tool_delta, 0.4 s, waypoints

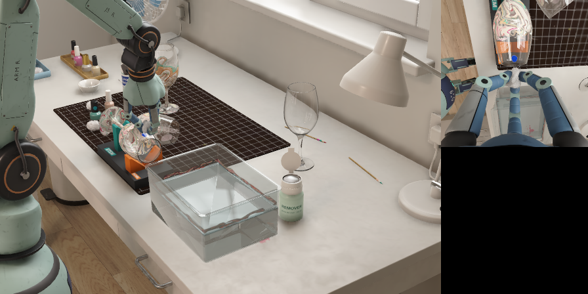R -194 718 1491, -1 97 23, 100 1 2, 6, tips 0 -11 148, 8 8 148, -10 7 147. Base. Camera 878, -1 46 89, 100 3 0

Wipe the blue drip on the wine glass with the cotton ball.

R503503485499498501494t500507497i493494496m504496498 B500500500
